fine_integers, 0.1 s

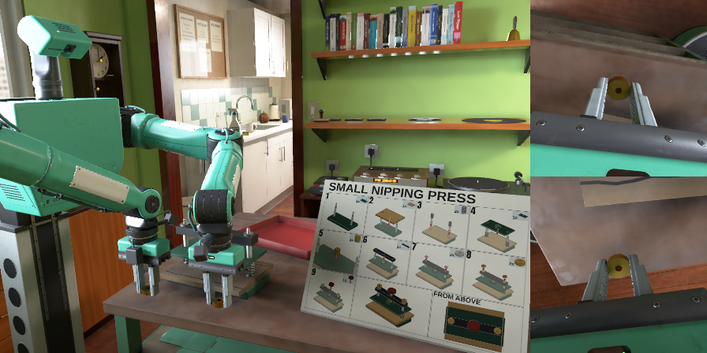R 471 -102 32, 0 0 -100, 99 12 0, 27. L 656 -78 37, 0 0 -100, -99 -13 0, 29. Base. Camera 1169 -758 483, -49 85 -21, 87 49 -3
47082,-10163,3196,20817,23512,4,2734,65641,-7815,3706,-23575,20742,38,2907,0,0,0

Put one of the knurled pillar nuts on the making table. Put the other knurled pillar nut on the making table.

47133,-10089,1506,20775,23489,-17,2404,65579,-7820,1991,-23486,20847,58,2315,0,-2,-2
